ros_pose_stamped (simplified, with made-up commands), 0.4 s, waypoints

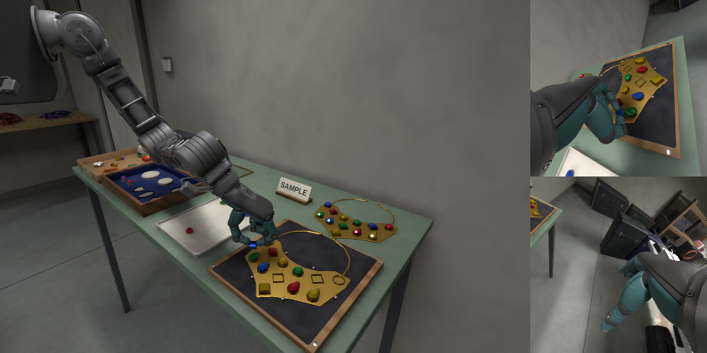R 383 70 203, 0 0 -100, 100 0 0, 96, tips 15 -12 123, 21 106 124, 4 106 125, -13 107 122. L 511 507 35, -2 -1 -100, -55 -84 2, 5, tips 18 -32 107, 19 -59 108, 7 -45 63, -10 -42 56. Base. Camera 948 322 394, -83 40 -39, 44 90 -2
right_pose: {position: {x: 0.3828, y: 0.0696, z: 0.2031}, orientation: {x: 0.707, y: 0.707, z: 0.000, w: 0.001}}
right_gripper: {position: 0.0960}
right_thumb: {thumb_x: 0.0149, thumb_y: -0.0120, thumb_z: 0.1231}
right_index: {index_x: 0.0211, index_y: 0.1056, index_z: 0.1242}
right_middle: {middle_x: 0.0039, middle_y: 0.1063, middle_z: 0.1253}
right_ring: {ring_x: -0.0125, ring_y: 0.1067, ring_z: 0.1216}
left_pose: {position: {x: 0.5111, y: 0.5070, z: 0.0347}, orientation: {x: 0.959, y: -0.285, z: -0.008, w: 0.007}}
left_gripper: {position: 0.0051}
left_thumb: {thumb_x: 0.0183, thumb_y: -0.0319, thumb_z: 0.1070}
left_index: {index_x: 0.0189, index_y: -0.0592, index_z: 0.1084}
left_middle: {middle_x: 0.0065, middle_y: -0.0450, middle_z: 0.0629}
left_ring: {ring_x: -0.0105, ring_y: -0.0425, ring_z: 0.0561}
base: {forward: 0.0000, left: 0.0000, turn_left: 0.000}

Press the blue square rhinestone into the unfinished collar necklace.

right_pose: {position: {x: 0.3828, y: 0.0697, z: 0.2031}, orientation: {x: 0.707, y: 0.707, z: 0.000, w: 0.000}}
left_pose: {position: {x: 0.5940, y: 0.5582, z: 0.0335}, orientation: {x: 0.972, y: -0.234, z: -0.005, w: 0.002}}
left_gripper: {position: 0.0000}
left_thumb: {thumb_x: 0.0187, thumb_y: -0.0397, thumb_z: 0.1022}
left_index: {index_x: 0.0202, index_y: -0.0501, index_z: 0.1033}
left_middle: {middle_x: 0.0065, middle_y: -0.0451, middle_z: 0.0623}
left_ring: {ring_x: -0.0108, ring_y: -0.0427, ring_z: 0.0559}
